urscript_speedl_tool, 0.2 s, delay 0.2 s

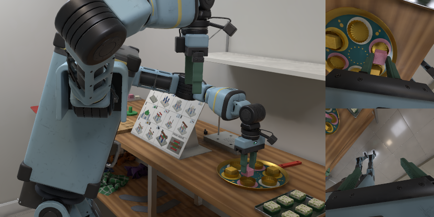R 76 161 856, 0 100 0, 8 0 -100, 110. L 322 539 1203, 0 100 0, -82 0 -57, 33. Base. Camera 603, 0 25 97, 100 -2 0

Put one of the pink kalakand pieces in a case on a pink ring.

speedl(in_tool([0.000, 0.000, 0.000, 0.00, 0.00, 0.00]), a=5) # right
rq_move(0) # right
speedl(in_tool([0.004, 0.002, 0.027, 0.00, 0.00, 0.00]), a=5) # left
rq_move(181) # left
set_base([0.000, 0.000, 0.00])
